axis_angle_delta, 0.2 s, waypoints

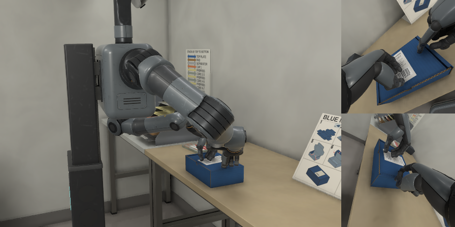R 419 -77 867, 7 15 -99, 40 90 16, 0, tips 35 77 94, 30 110 120, 6 40 65, -13 38 59. L 389 73 886, -8 -1 -100, -98 -15 8, 20, tips 17 -27 123, 25 -62 123, 6 -65 124, -14 -67 121. Base. Camera -171 -1299 1344, 28 94 -18, 96 -29 -2

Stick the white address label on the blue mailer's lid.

right position: 0.1 0.0 -0.7; rotation: -0.87 0.45 -0.17 2.1; thumb: 0.0 -0.1 0.0; index: 0.0 -0.1 0.1; middle: 0.0 0.0 0.1; ring: 0.0 0.0 0.0
left position: 3.8 0.7 -0.4; rotation: 0.17 0.96 0.21 0.3; gripper: 2.5; thumb: 0.0 0.1 0.0; index: 0.1 -0.7 0.1; middle: 0.0 -0.2 0.1; ring: 0.0 0.0 0.0
base: 0.0 0.0 0.0
